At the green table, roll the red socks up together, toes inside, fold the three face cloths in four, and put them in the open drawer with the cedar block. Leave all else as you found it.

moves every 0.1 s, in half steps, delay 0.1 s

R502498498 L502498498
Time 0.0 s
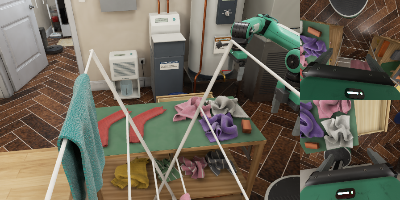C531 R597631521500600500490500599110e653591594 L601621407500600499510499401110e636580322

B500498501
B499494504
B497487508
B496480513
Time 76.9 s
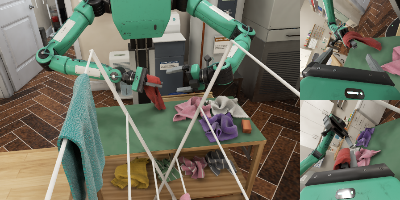C531 R507627492596513475474577441004e366604534 L518621486410527533536590526110e610594550

R495490495499490494500 L511506508511480525500
R495490495497490493500 L511506508511480525500
R496488497497488493500 L511506506511480525500
R497488495497488493500 L511508506511482527500e495556542
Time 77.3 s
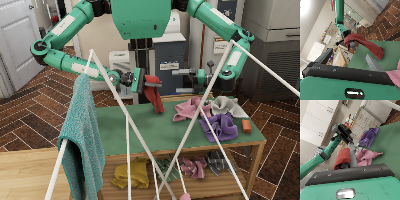C531 R506625491598508483483577438004e367593527 L520623487402507520514592538110e613602560

R497490495499490496500 L511506506516484522500e489562545
R496494499498492498500 L505504505549490508500e495534525
L499498504583500495500
L498498502599506488500
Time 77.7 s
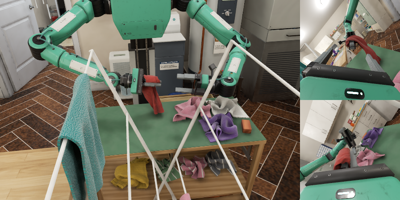C531 R506623490599505488488576437004e368587523 L522624488401494512504573569110e613609565

L500498502603506486500
L500498502603506486500
L500498502600506488500e508466481
R500498502 L500498502602506488500
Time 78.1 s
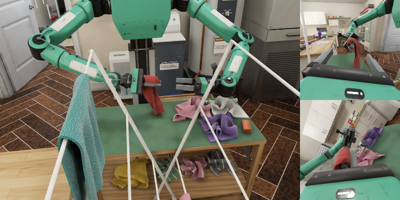C531 R506623490599505488488576437004e368587523 L522624488401494512512503599110e616603563

L500498502603506486500
L499500504603508486500
L499498504603508486500e502468478
L498498502600506488500
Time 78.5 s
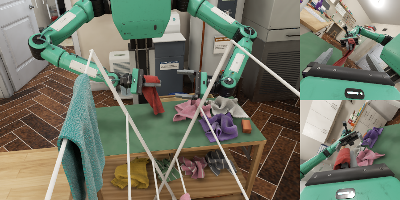C531 R506623490599505488488576437004e368587523 L522624488401494513513431571110e617596559

L498496502600506488500
L497498504603506486500e499468477
L500498502601506486500
L500498502601506486500
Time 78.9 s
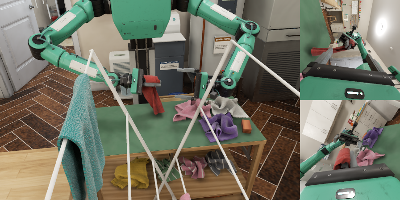C531 R506623490599505488488576437004e368587523 L522624488401494512506400502110e618589556

L500498502603506486500
L498498502605508487500e493468476
L498498502602508488500
L498498502600506488500
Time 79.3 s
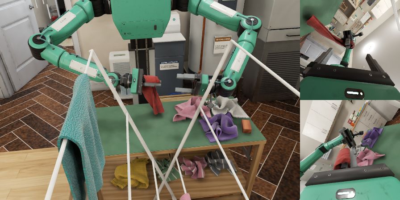C531 R506623490599505488488576437004e368587523 L522624488401494512496427431110e618582552

L499498504603506486500e492468478
L499498504601508486500
L500498502603508486500
L498500502602506488500
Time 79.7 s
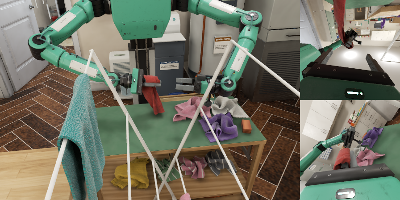C531 R506623490599505488488576437004e368587523 L522624488401494512488497401110e616575548

L498498502602506488500e484470476
L498498502603508486500
L500498502601508486500
L499498504603506486500
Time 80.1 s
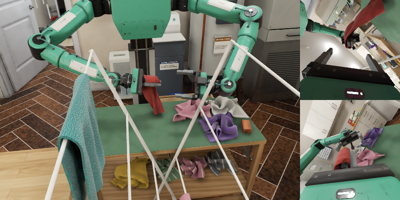C531 R506623490599505488488576437004e368587523 L522624488401494512487569428110e614569544

L499498504594506489500e488490487
L500498502557504493500
L500498502519502498500
hold
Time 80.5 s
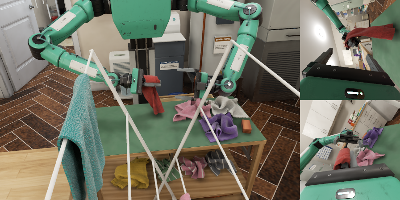C531 R506623490599505488488576437004e368587523 L522624488401494512490594466110e613567543

L498498502500500500500
hold
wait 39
L474498507
L447496510
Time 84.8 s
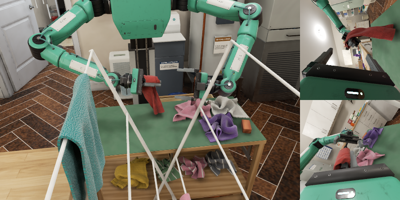C531 R506623490599506488488576437004e368587523 L520624488401494512490594467110e612567542

L434494511
R498498502500500498500 L437496509
L439498510
L439496510
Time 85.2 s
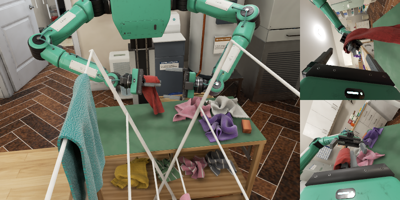C531 R505623490599505488489577437004e368587523 L506624490401494513490594467110e608569539

L439494510
L441496510
L453496509
L466496507
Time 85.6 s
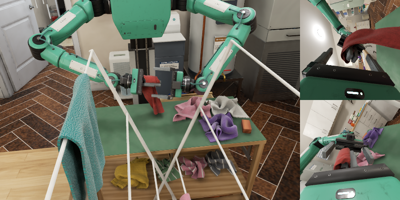C531 R505623490599505488489577437004e368587523 L493623491401494512490594466110e603571536

L472496507
L476498505
L485498505
hold
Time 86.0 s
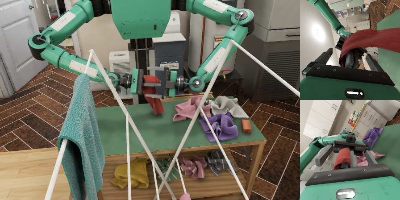C531 R505623490599505488489577437004e368587523 L488623492401494512490594466110e601572534

hold
hold
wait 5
L500498502481498502497e496502497
L500498502462498504494
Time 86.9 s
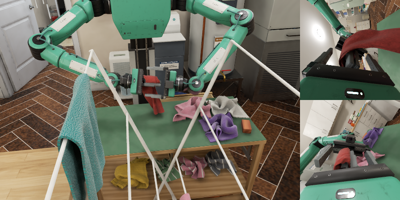C531 R505623490599505488489577437004e368587523 L488623492401494512490592461107e601571534

L500498502454498505500
L500498502454496505497
L500498502454496505500
L502498502454498505497
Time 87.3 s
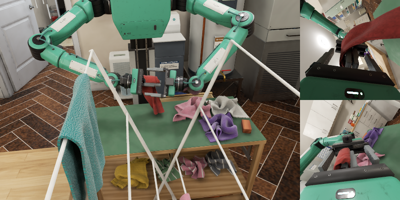C531 R505623490599505488489577437004e368587523 L488623492401495512488573432101e603575536

L502498502454498507500
L500500502456496507497
L500500502456496505500
L500498502454498505500
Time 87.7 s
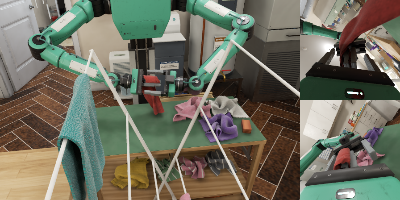C531 R505623490599505488489577437004e368587523 L488623492401494512487545412095e604579538

L500496502454498505500
L500498502456496505495e499514504
L499498504456496505500
L500498502454498507497
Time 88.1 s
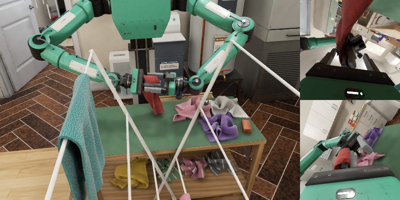C531 R505623490599505488489577437004e368587523 L488623492401495512488512401090e605582540

L502498502454498507500
L502498502456498505497
L499498504456496505500
L500498502454496505497
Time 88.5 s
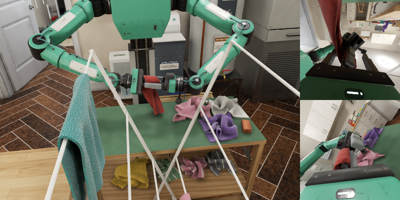C531 R505623490599505488489577437004e368587523 L488623492401494512489477403084e606587542

L500498502456498505500
L500498502456498505497
L500498502454496507500
L502498502454496507497e499514506
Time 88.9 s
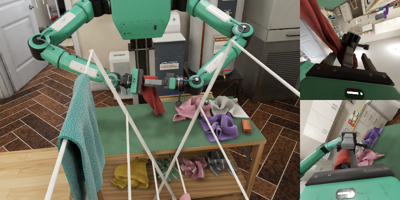C531 R505623490599505488489577437004e368587523 L488623492401494512493445417078e606591545

L500498502456498505500
L500498502458498504500
L500500502475498503500
hold
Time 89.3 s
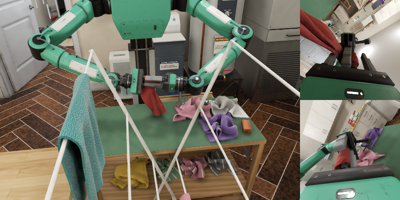C531 R505623490599505488489577437004e368587523 L488623492401495512496424435075e606593546

hold
L499498504500500500500
hold
L500498502
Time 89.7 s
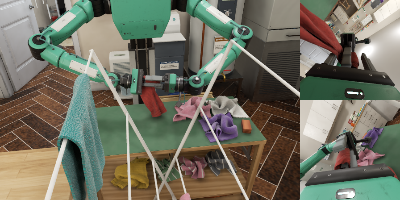C531 R505623490599505488489577437004e368587523 L488623492401494512496424436075e606593546

L500498502492500500500
L500498502475498503500
L500498502460498506497
L500498502454498505500
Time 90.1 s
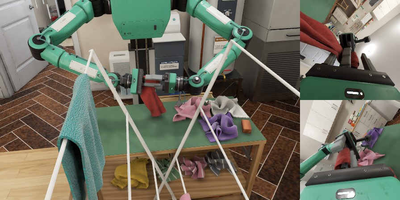C531 R505623490599505488489577437004e368587523 L488623492401494512499414450072e606595547

L500498502454496505500
L500498502456496507500
L502498502456498507500
L500498502454498505500
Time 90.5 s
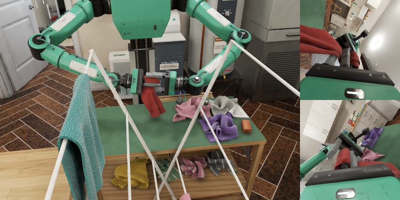C531 R505623490599505488489577437004e368587523 L488623492401494512503402482072e606599549

L500498502454496505497
L499498504454496507500e495514505
L501498504456498507500
L500498502456498505500
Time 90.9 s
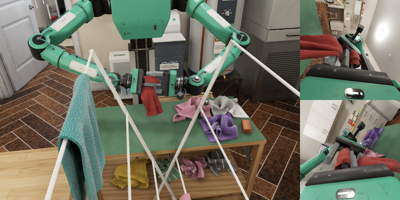C531 R505623490599505488489577437004e368587523 L488623492401494512508402517069e605602551

L500498502456496505500
L500498502454496505500
L500498502454498505497
L500498502454498507500
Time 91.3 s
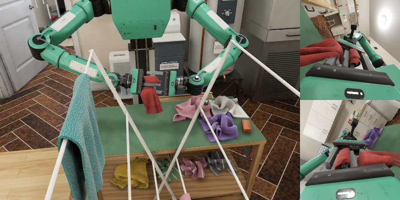C531 R505623490599505488489577437004e368587523 L488623492401495512511413549066e604606553

L500498502462498506500
L500498502481498502500
hold
hold
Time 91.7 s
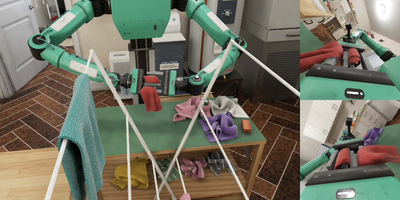C531 R505623490599505488489577437004e368587523 L488623492401495512512424563066e604608554

hold
hold
hold
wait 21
R501498504519502498500 L502498502494500501500
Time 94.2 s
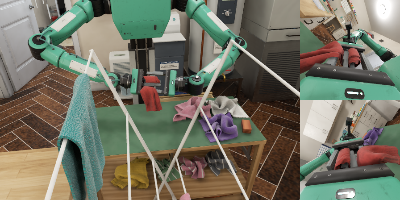C531 R505623490599505488489577437004e368587523 L488623492401494512512423563066e604608554

R501498504538504496500 L502498502489500502500
R500498502546502495500 L500498502487500501500
R500498502546502493500 L500498502487498501500
R500498502546504495500 L500498502487498501500
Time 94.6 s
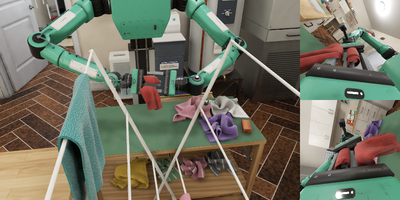C531 R506623490599505488491593464004e369584522 L488623492401494512512429570066e603609555

R500498502546504495500 L500498502487500501500
R500498502544502495500 L500498502487500501500
R500500502546502493500 L500498502487500501500
R500500502546504495500 L499498504487498501500
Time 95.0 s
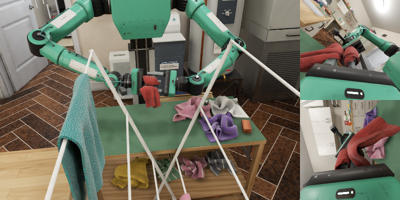C531 R505623490599505488495600498004e370581520 L488623492401495513513436576066e603610555

R499498504544504495500 L500498502487498501500
R499496504544502495500 L500498502487500501500
R499498504546502495500 L500498502487500501500
R500498502546504495500 L500498502487498501500
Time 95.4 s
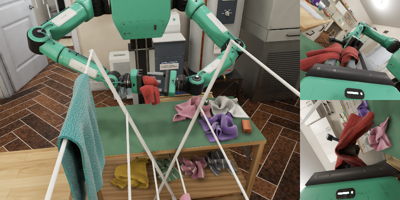C531 R505623490599505488499595532004e371577518 L488623492401495512513444582066e602612556

R502500502546504495500 L500498502487498501500
R500498502544504495500 L500498502487500501500e497500495
R500498502546504493500 L500498502487500501500
R500498502546502493500 L500498502487500501500
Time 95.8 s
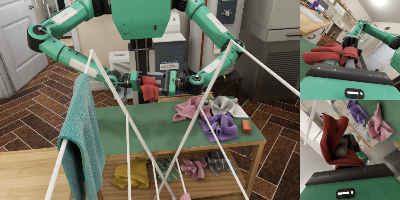C531 R505623490599505487504578562004e372575517 L488623492401495512513452587066e602612556

R500498502544502495500 L499498504487500501500
R500498502546504495500 L501498504487498501500
R499500504546504495500 L502498502487498501500
R499498504546502495500e515478489 L500498502487500501500
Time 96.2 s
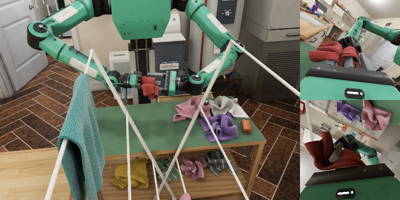C531 R505623490599505487508552585004e373571515 L488623492401495512513461591066e602613557

R500498502542502494500 L500498502487500501500
R500498500525502497500 L500498502
hold
R501498504502500500500
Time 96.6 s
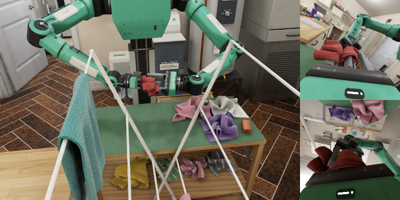C531 R505623490599505488510534593004e375569514 L488623492401495512513466593066e602614557

hold
hold
hold
L500498502485500503500
L500498502471498504500
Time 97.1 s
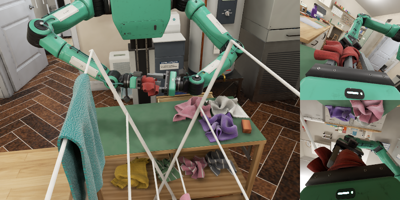C531 R506623490599505488510534594004e375569514 L488623492401495512513467593066e601614557

L500498502464498505500
R500498502 L500498502464498505500
L500498502467498503500
L499498504467498503500
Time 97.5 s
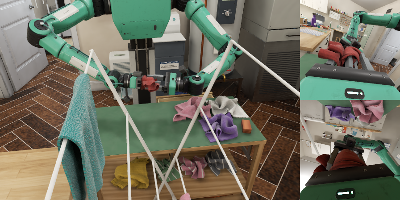C531 R506623490599505488509534594004e375569514 L488623492401494512513493599066e600617559

L499498504466498505500
L500498502466498505500e491508502
L502498502467498503500
L502498502465498503500
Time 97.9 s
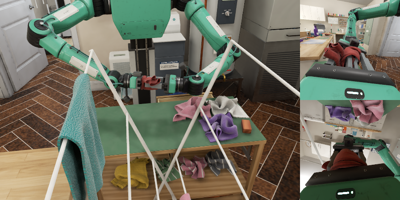C531 R506623490599505488509534594004e375569514 L488623492401494512511518598066e599619560

L500500502464498505500
L500498502466498505500
L500498502467498503500
L500498502467498503500
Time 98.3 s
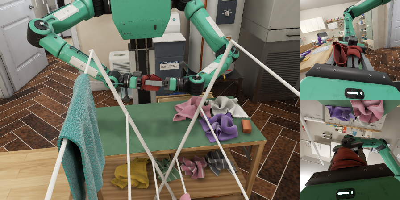C531 R506623490599505488509534594004e375569514 L488623492401494512509543590066e597621561

L499498504466498505500
L500498502466498505500
L500498502467498503500
L500498502467496503500
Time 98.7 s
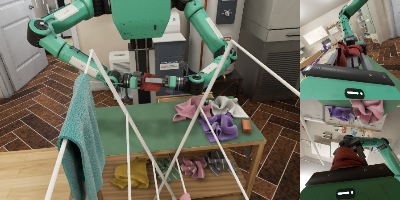C531 R505623490599505488509534594004e375569514 L488623492401494513506565576066e595624563

L500498502466498505500e492506500
L500498502469498504500
L500498502481498502500
hold
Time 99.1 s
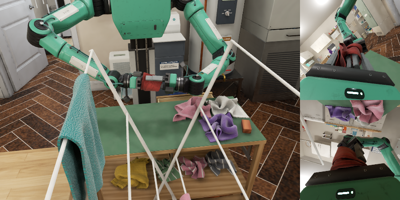C531 R505623490599505488509534594004e375569514 L488623492401495512503581558066e594625564

hold
R499498504500500500510 L500498502500500500493
R500498502500500500509
R501502506
